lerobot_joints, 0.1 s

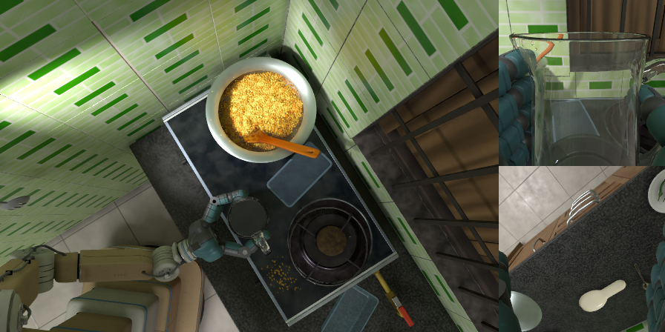R joints 56 16 60 18 -114 -81, 662 -242 270, 0 0 -100, 0 100 0, 156, tips 0 -96 181, 43 93 184, 14 93 184, -14 93 184, -43 93 184. L joints -20 6 90 -123 -40 -136, 433 466 142, 80 59 12, 59 -81 1, 99, tips 0 66 179, 43 -59 183, 14 -59 183, -14 -59 183, -43 -59 183. Torso joints 687. Camera 445 479 1369, -2 10 -100, 99 12 -1
{"right_j1.pos": 55.9, "right_j2.pos": 15.5, "right_j3.pos": 59.9, "right_j4.pos": 17.7, "right_j5.pos": -114.0, "right_j6.pos": -81.1, "right_grip.pos": 100, "right_thumb_x.pos": 0.0, "right_thumb_y.pos": -95.8, "right_thumb_z.pos": 180.6, "right_index_x.pos": 42.7, "right_index_y.pos": 92.9, "right_index_z.pos": 183.7, "right_middle_x.pos": 14.2, "right_middle_y.pos": 92.9, "right_middle_z.pos": 183.7, "right_ring_x.pos": -14.2, "right_ring_y.pos": 92.9, "right_ring_z.pos": 183.7, "right_little_x.pos": -42.7, "right_little_y.pos": 92.9, "right_little_z.pos": 183.7, "left_j1.pos": -20.4, "left_j2.pos": 5.5, "left_j3.pos": 89.6, "left_j4.pos": -122.7, "left_j5.pos": -40.1, "left_j6.pos": -136.3, "left_grip.pos": 63, "left_thumb_x.pos": 0.0, "left_thumb_y.pos": 65.9, "left_thumb_z.pos": 179.2, "left_index_x.pos": 42.7, "left_index_y.pos": -59.1, "left_index_z.pos": 183.2, "left_middle_x.pos": 14.2, "left_middle_y.pos": -59.1, "left_middle_z.pos": 183.2, "left_ring_x.pos": -14.2, "left_ring_y.pos": -59.1, "left_ring_z.pos": 183.2, "left_little_x.pos": -42.7, "left_little_y.pos": -59.1, "left_little_z.pos": 183.2, "t1.pos": 686.8}

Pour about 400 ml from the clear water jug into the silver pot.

{"right_j1.pos": 55.9, "right_j2.pos": 15.5, "right_j3.pos": 59.8, "right_j4.pos": 17.7, "right_j5.pos": -114.0, "right_j6.pos": -81.2, "right_grip.pos": 100, "right_thumb_x.pos": 0.0, "right_thumb_y.pos": -95.8, "right_thumb_z.pos": 180.6, "right_index_x.pos": 42.7, "right_index_y.pos": 92.8, "right_index_z.pos": 183.7, "right_middle_x.pos": 14.2, "right_middle_y.pos": 92.8, "right_middle_z.pos": 183.7, "right_ring_x.pos": -14.2, "right_ring_y.pos": 92.8, "right_ring_z.pos": 183.7, "right_little_x.pos": -42.7, "right_little_y.pos": 92.8, "right_little_z.pos": 183.7, "left_j1.pos": -20.4, "left_j2.pos": 5.5, "left_j3.pos": 89.7, "left_j4.pos": -122.6, "left_j5.pos": -40.0, "left_j6.pos": -136.2, "left_grip.pos": 75, "left_thumb_x.pos": 0.0, "left_thumb_y.pos": 76.4, "left_thumb_z.pos": 180.2, "left_index_x.pos": 42.7, "left_index_y.pos": -70.1, "left_index_z.pos": 183.2, "left_middle_x.pos": 14.2, "left_middle_y.pos": -69.6, "left_middle_z.pos": 183.2, "left_ring_x.pos": -14.2, "left_ring_y.pos": -69.6, "left_ring_z.pos": 183.2, "left_little_x.pos": -42.7, "left_little_y.pos": -71.1, "left_little_z.pos": 183.2, "t1.pos": 686.8}
